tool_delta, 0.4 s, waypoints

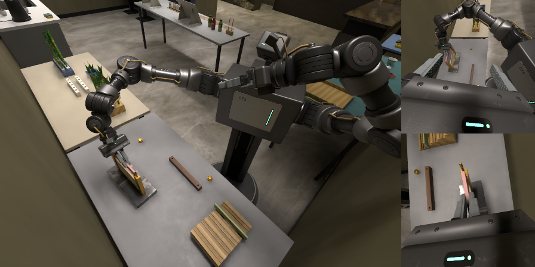R -284 718 458, 43 81 -40, -68 0 -74, 7. L 119 314 489, -70 57 44, 68 33 65, 110. Base. Camera 944, 4 74 67, 100 -6 0

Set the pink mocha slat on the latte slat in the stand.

R496499503500504500493 L500500500 B500500500
